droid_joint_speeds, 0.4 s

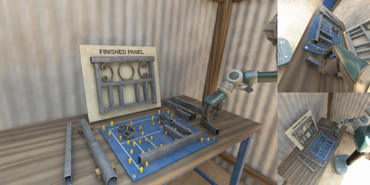R joints -64 34 43 125 86 -56 -60, 197 -352 66, 0 0 -100, 78 63 1, 33, tips 15 23 125, 23 71 125, 6 71 125, -10 40 66, -22 39 59. Torso joints 749. Base. Camera 265 415 400, 37 -88 -30, -92 -40 3

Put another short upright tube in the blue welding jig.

[0.01, 0.01, -0.01, -0.01, 0.00, 0.00, 0.01, 0.66, 0.000, 0.000, 0.000, 0.000, 0.000, 0.000, 0.000, 0.000, 0.000, 0.000, 0.000, 0.000, 0.000, 0.000, 0.000, 0.000, 0.000, 0.000, 0.000]
